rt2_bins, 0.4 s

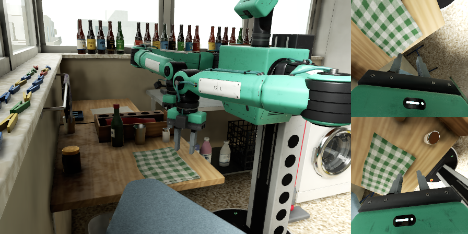R 420 -26 119, 3 0 -100, -78 -63 -2, 39. L 483 217 119, 2 -1 -100, -65 76 -2, 39. Camera 828 925 450, -38 -88 -28, -92 39 3

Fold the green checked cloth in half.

0 130 128 129 128 131 138 165 134 129 129 128 130 117 164
